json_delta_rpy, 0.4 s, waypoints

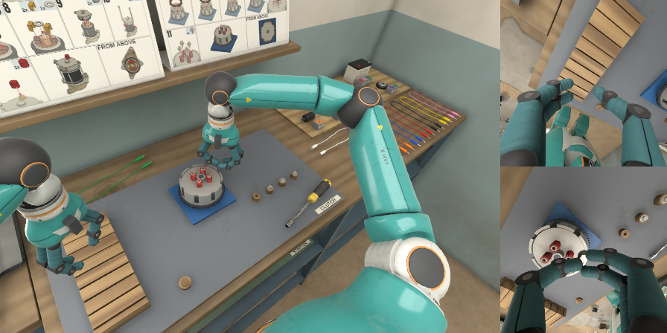R 554 -151 148, -1 0 -100, -69 -72 1, 0, tips 0 -10 129, 12 11 132, -12 3 128. L 479 208 185, 0 0 -100, 50 -87 0, 30, tips 0 24 145, 12 -23 147, -12 -23 147. Base. Camera 130 133 692, 50 -47 -73, -60 -79 9

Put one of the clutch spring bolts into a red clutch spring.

{"right": {"position": {"x": 35.7, "y": 36.0, "z": -0.9}, "rotation": {"roll": -0.1, "pitch": -0.2, "yaw": 0.4}, "thumb": {"thumb_x": 0.0, "thumb_y": 5.1, "thumb_z": -3.4}, "index": {"index_x": 0.0, "index_y": -9.1, "index_z": -5.2}, "middle": {"middle_x": 0.0, "middle_y": 0.6, "middle_z": 0.1}}, "left": {"position": {"x": 0.1, "y": 0.5, "z": 0.0}, "rotation": {"roll": 0.1, "pitch": -0.1, "yaw": 0.1}, "thumb": {"thumb_x": 0.0, "thumb_y": 0.1, "thumb_z": 0.0}, "index": {"index_x": 0.0, "index_y": 0.6, "index_z": -0.1}}}
